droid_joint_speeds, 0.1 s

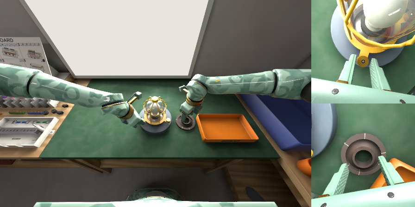R joints 102 36 -113 103 -117 82 4, 478 -170 60, 1 -1 -100, 65 -76 1, 60. L joints 108 34 -124 120 -131 48 32, 449 75 68, 25 -35 -90, -81 -58 0, 29. Torso joints 294. Base. Head 0 49. Camera 162 0 526, 66 0 -75, 0 -100 0

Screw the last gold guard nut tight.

[-0.01, 0.00, 0.00, -0.01, 0.00, -0.01, 0.00, 0.45, -0.20, -0.34, 0.20, 0.16, -0.95, 1.30, 1.80, 0.74, 0.004, 0.000, 0.000, 0.00, 0.00, 0.00]
